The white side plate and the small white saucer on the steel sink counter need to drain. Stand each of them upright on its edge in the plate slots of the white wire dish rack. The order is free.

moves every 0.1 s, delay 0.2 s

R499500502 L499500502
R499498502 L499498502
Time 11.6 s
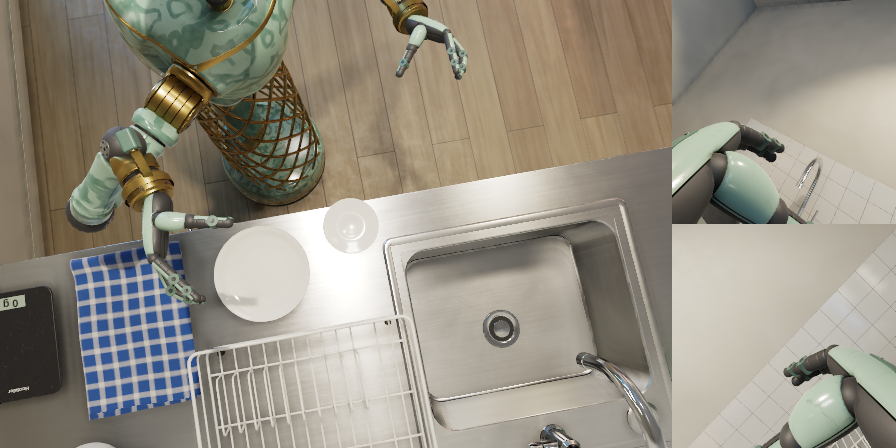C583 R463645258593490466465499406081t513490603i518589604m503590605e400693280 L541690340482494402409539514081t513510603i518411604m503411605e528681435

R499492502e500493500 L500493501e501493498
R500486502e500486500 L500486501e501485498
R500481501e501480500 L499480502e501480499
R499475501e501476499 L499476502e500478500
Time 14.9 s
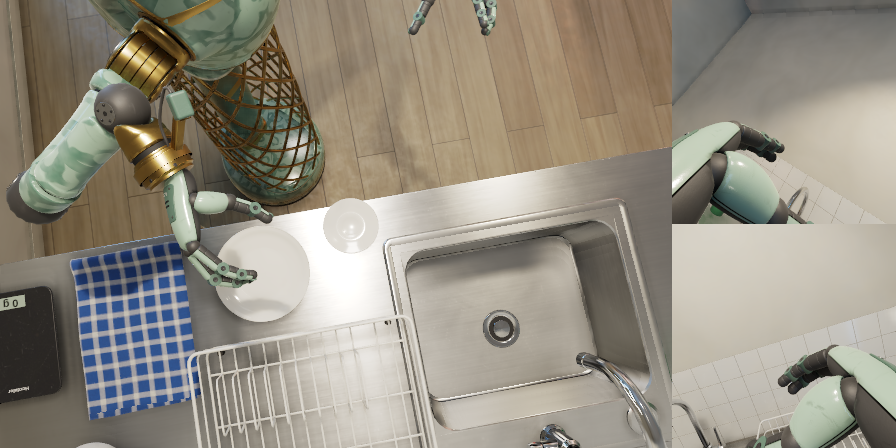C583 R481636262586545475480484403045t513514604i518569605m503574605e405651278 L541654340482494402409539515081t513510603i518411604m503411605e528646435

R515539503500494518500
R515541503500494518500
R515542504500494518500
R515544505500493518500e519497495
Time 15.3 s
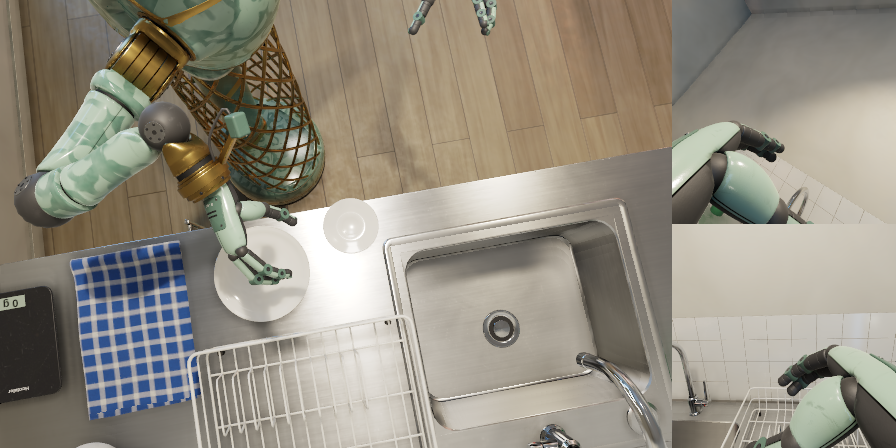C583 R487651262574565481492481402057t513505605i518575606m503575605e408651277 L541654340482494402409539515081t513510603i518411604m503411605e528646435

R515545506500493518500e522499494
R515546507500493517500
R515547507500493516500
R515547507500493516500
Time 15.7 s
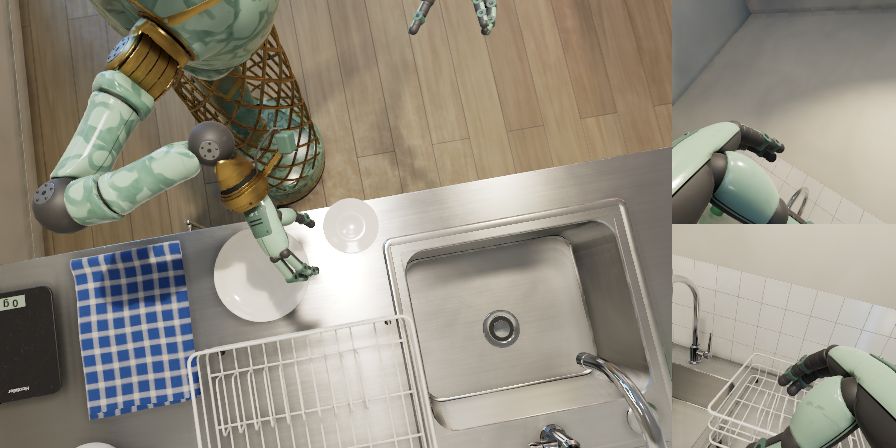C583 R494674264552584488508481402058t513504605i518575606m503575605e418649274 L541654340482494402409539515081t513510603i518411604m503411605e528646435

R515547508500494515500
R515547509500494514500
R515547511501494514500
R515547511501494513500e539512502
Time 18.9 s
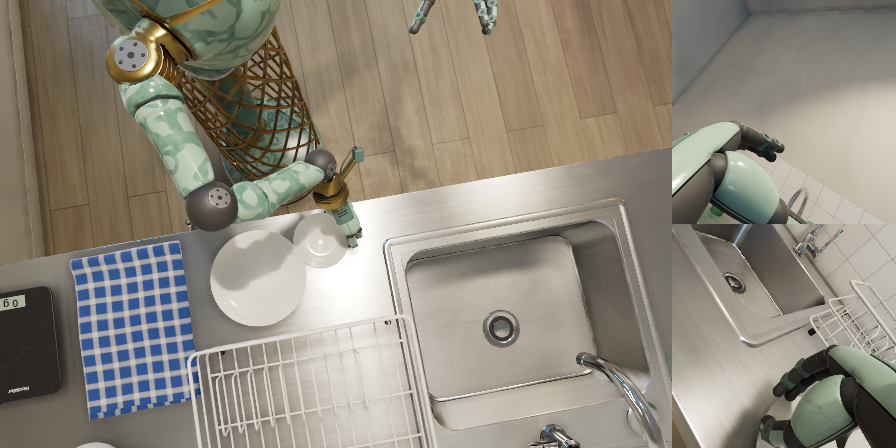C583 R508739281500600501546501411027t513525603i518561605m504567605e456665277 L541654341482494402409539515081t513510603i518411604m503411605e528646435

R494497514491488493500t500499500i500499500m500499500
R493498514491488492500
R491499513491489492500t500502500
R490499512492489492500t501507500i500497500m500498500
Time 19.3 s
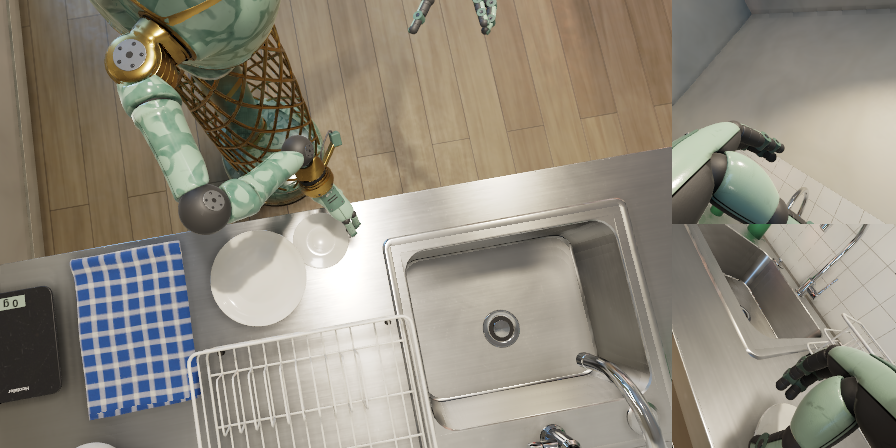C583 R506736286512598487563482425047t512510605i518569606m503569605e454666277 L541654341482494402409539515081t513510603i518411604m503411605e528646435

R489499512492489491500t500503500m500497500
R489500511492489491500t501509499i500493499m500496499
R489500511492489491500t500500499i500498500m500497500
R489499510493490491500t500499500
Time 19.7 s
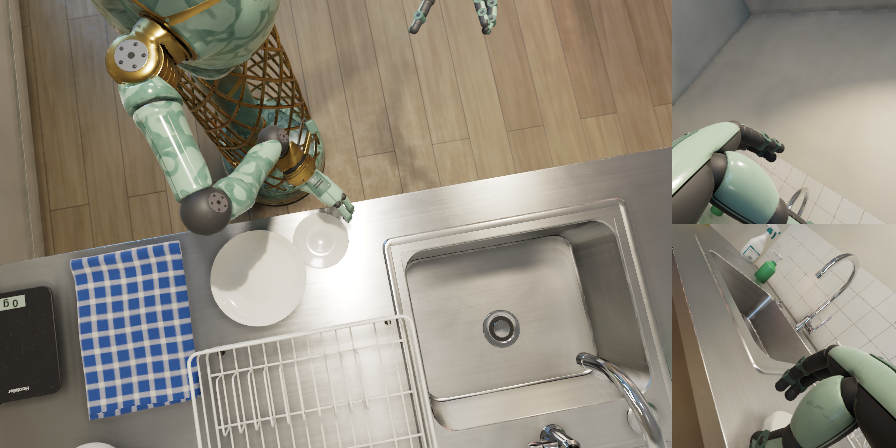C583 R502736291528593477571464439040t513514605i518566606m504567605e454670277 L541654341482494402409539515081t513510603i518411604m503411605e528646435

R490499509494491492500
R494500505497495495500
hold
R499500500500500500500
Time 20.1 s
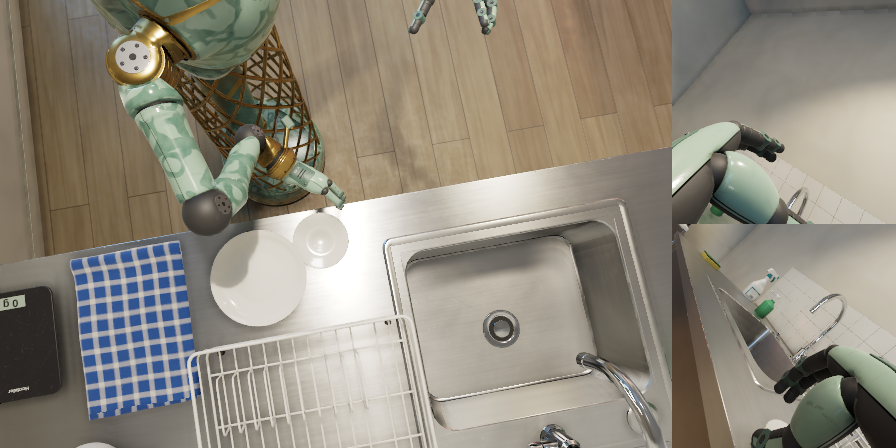C583 R499735295542587473573450454038t513514604i518565606m504565605e453674277 L541654341482494402409539515081t513510603i518411604m503411605e528646435

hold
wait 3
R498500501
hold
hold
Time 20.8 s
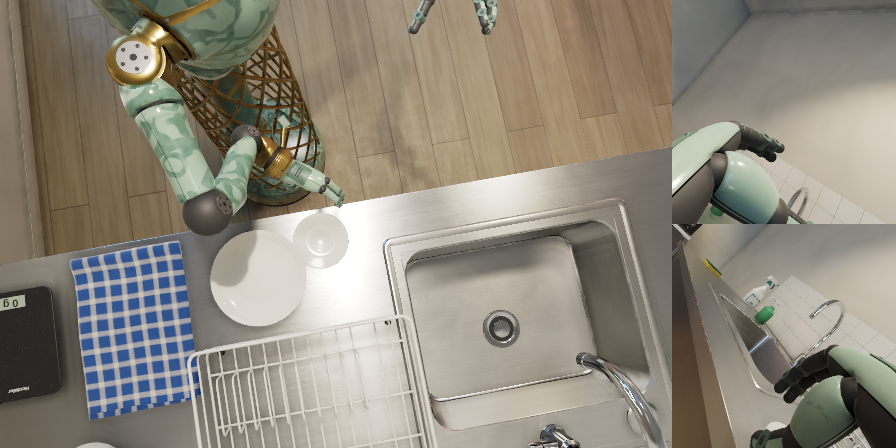C583 R499735295542587473573450454038t513514605i518565606m504565605e453674277 L541654341482494402409539515081t513510603i518411604m503411605e528646435

hold
R498499498501504501500t500492500i500508500m500508500
R498499495502509503500t500490500i500510500m500510500
R500500491504512505500
R502500487505514506500e498497499
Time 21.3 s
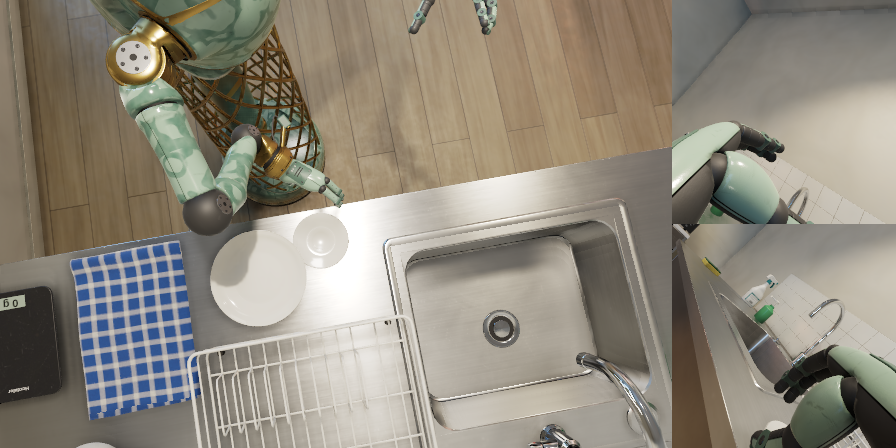C583 R499735295541587473573451452041t513512605i518566606m504566606e453674277 L541654341482494402409539515081t513510603i518411604m503411605e528646435

R502500484506515507500
R502499483507515507500
R501498481507515506500
R499498479508514506500
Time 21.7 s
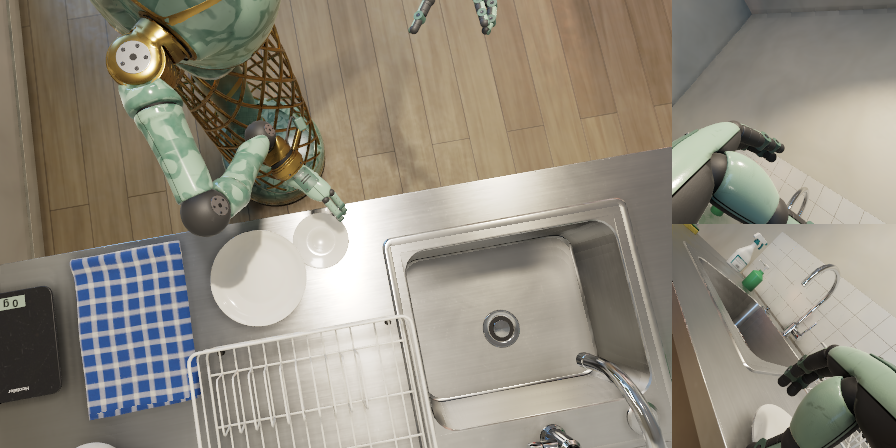C583 R499735289525593473564463432058t513504605i518574606m503574605e452671276 L541654341482494402409539515081t513510603i518411604m503411605e528646435

R497497478509514506500
R495497477509514506500
R493497475510513506500
R492497473510513505500
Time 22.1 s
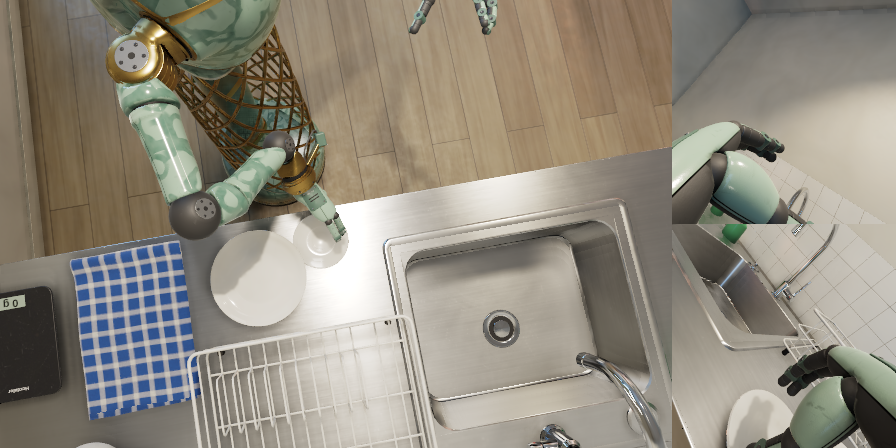C583 R499735280511598482550478416058t513504605i518574606m503574605e448666274 L541654341482494402409539515081t513510603i518411604m503411605e528646435

R492498472511512505500
R493502472512510505500e488499497
R496509479511506504500
R499514488509502503500
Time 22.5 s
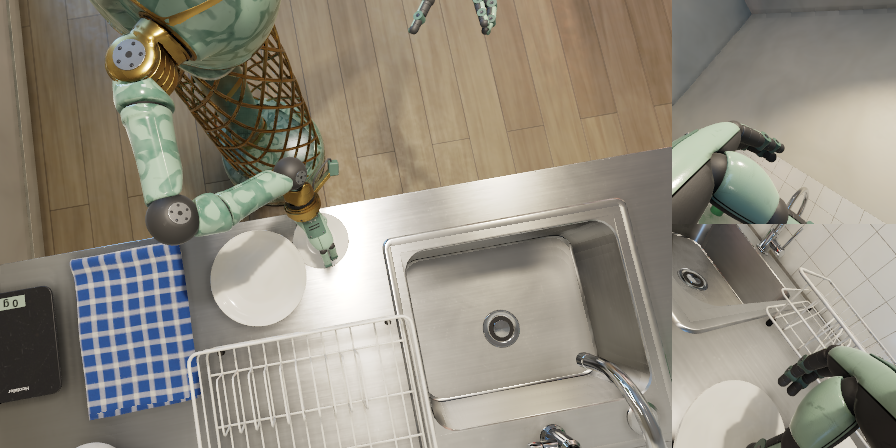C583 R496734268501600497534497406058t513504605i518574606m503574605e441663272 L541654341482494402409539515081t513510603i518411604m503411605e528646435

R500510495
R500503500501500500500
hold
hold
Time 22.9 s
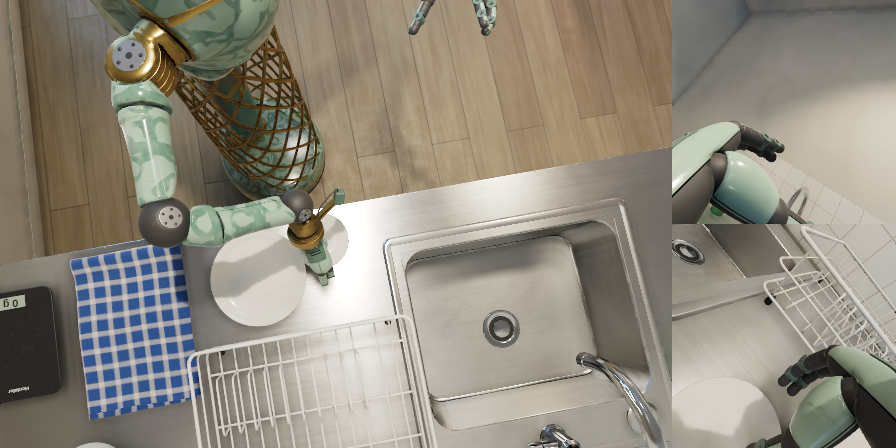C583 R495738263498600508531509405058t513504605i518574606m503574605e441664272 L541654340482494402409539515081t513510603i518411604m503411605e528646435

hold
hold
R500508499
R501516498500501501500
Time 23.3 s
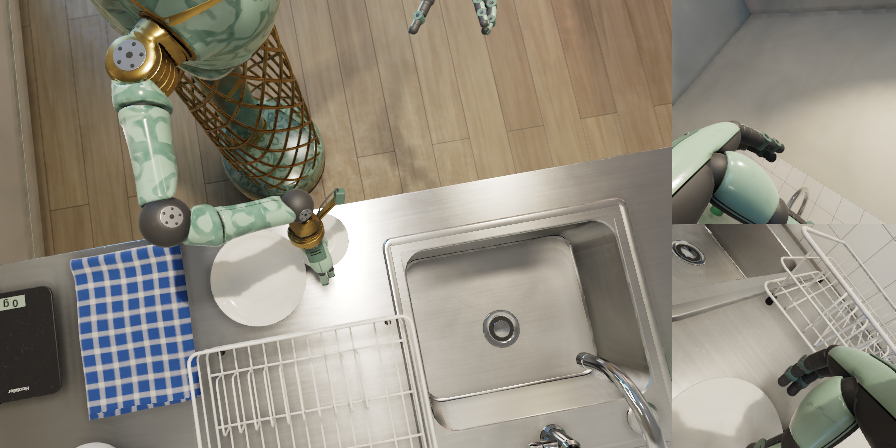C583 R496738264498600508531509405058t513504605i518574606m503574605e441664272 L541654341482494402409539515081t513510603i518411604m503411605e528646435

R500517499
R499513502
R497507506
R495502510
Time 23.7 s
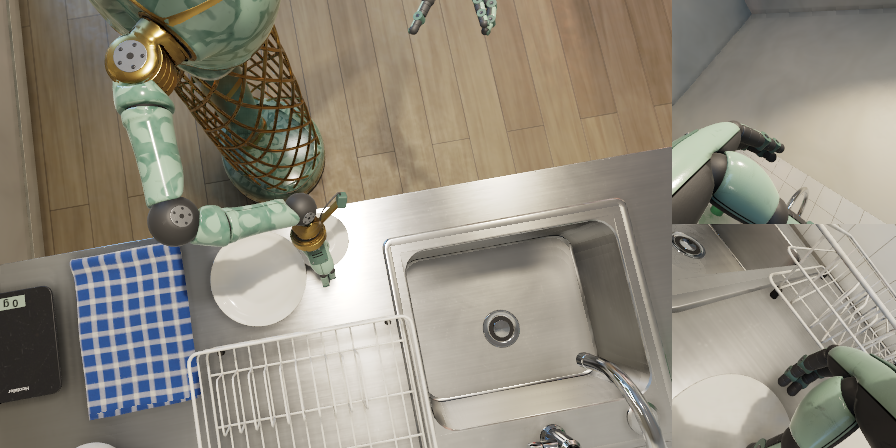C583 R496743263497600508530509405058t513504605i518574606m503574605e444667273 L541654340482494402409539515081t513510603i518411604m503411605e528646435

R493500517
R492499523
R491500525
R491500524
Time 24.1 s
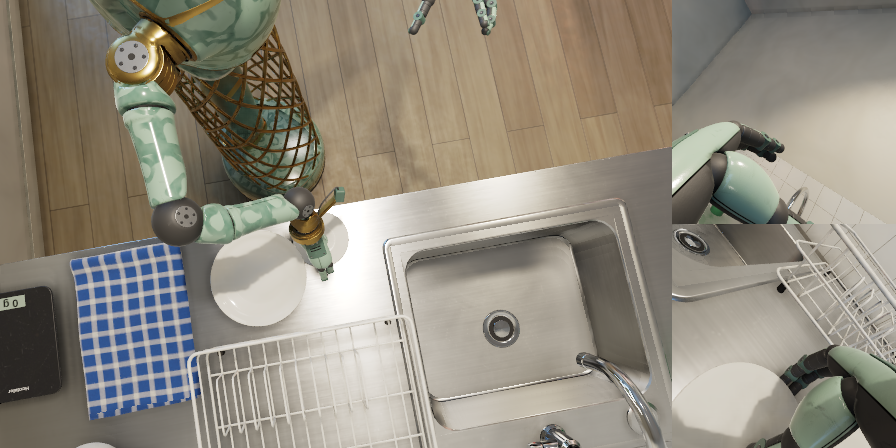C583 R495745267497600508530509405058t513504605i518575606m503574605e444668273 L541654341482494402409539515081t513510603i518411604m503411605e528646435

R493500518
R496499511
R498493505499500500500
R499487501498499499500t500501500i500501500
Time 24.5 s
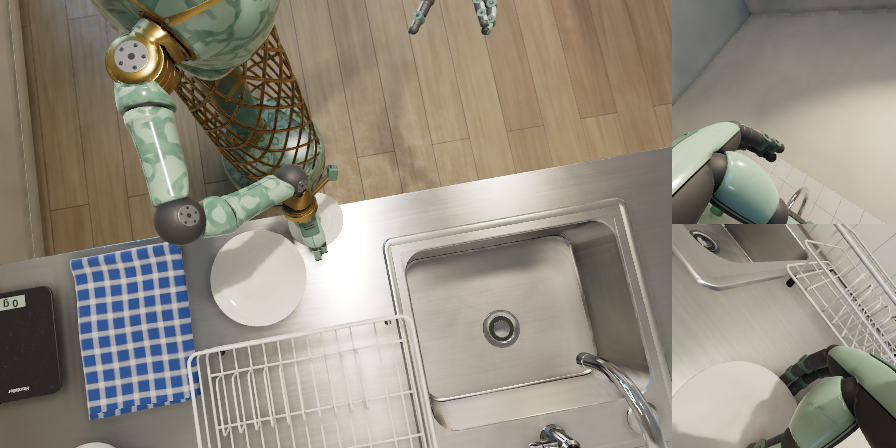C583 R491745277497600508530509405058t513504605i518575606m503574605e445668273 L541654341482494402409539515081t513510603i518411604m503411605e528646435

R497486501495493498500t500509500i500496500m500497500
R495487503493488497500t501519499i500489500m500494499e490496497
R494490506492486496500t500502500i500496500m500497500e490501498
R494494510491486495500t500507499i500495499m500495499
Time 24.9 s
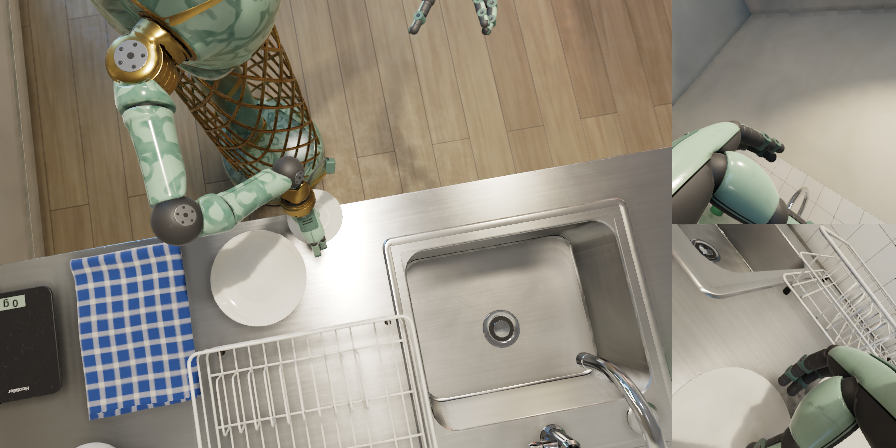C583 R491740278499600502537503407052t513508605i518573606m503573605e442666273 L541654341482494402409539515081t513510603i518411604m503411605e528646435

R494497512490487494500t499493500i500502499m500500501
R494498513491487494500t500496500i500501500m500499500
R494498513491487493500i500501500
R492498513491487492500t500499500i500499500m500498500
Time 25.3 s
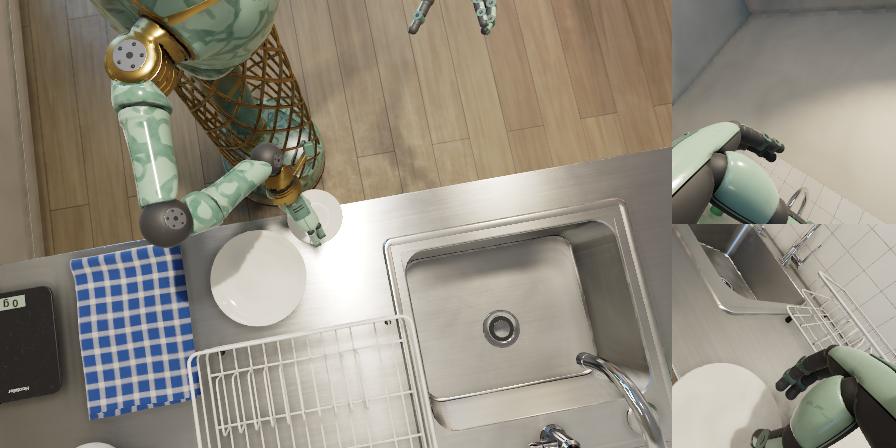C583 R489738281506599491552489415041t513515604i518567605m504569605e440667272 L541654341482494402409539515081t513510603i518411604m503411605e528645435

R491498512491487492500i500498500
R490499512491488492500t500502500i500497500m500497500
R489500512492488491500t500508500i500496500
R489500512492488491500t500503500i500497500m500497500
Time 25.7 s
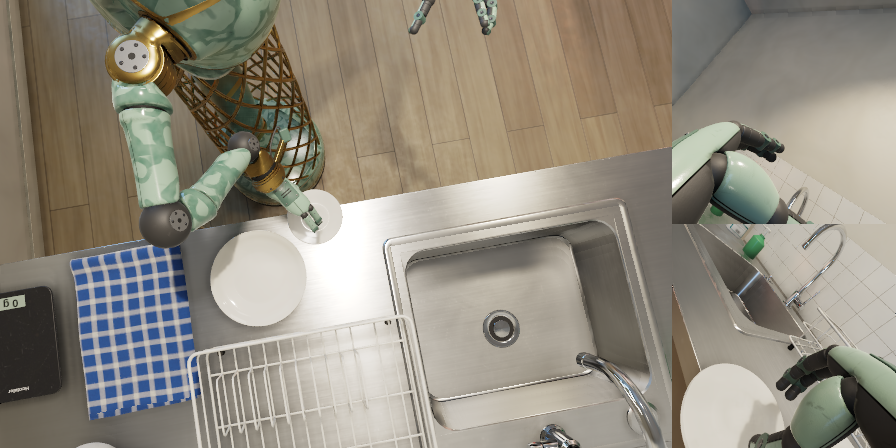C583 R487737286520596480566471430045t513511604i518568605m504568605e439670272 L541654341482494402409539515081t513510603i518411604m503411605e528645435

R490499511492489491500t500509499i500494500m500496500
R492499509494490492500t500499500i500499500m500499500
R495500506497494495500i500501500
hold
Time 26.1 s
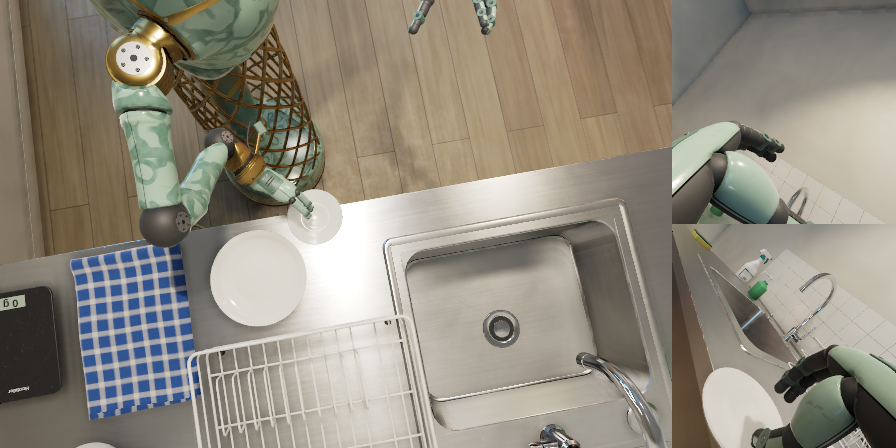C583 R483736291538588472572453449033t513517604i518562605m504564605e437676273 L541654341482494402409539515081t513510603i518411604m503411605e528645435

hold
hold
R495502504497497496500m500499500
R491504507495494492500t500501500e496514503
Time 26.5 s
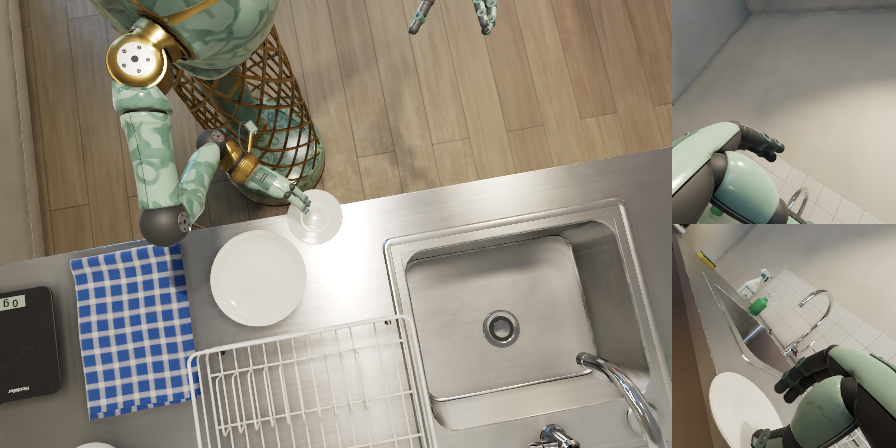C583 R482736292542587472572450452038t513514604i518564605m504565605e436677273 L541654341482494402409539515081t513510603i518411604m503411605e528645435

R489506509494493490500t500506500i500497500m500498500e492519504
R489507509494493489500t500502500i500498500e490521506
R490510508494493488500t500505500i500497500m500498500e490521507
R492513506494493488500t500499500i500501500m499500500e491521509
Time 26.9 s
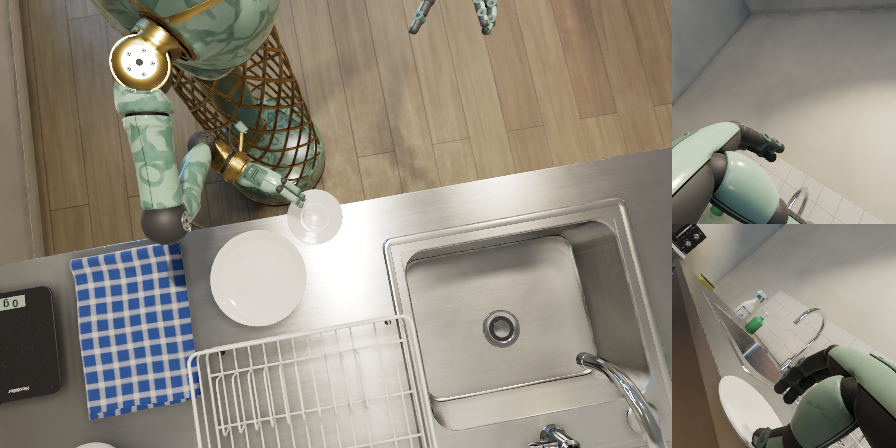C583 R480738295554579470569438462034t513517605i518563605m504563605e435682274 L541654341482494402409539515081t513510603i518411604m503411605e528646435

R495515504495493488500t500504499i500498500m500499500e493520510
R497515501495493487500t500501500i500497500m500496500e494520511
R501515497495495487500t500503500i500498500m500499500e496520512
R505513494495497487500i500498500m500497500e498519513
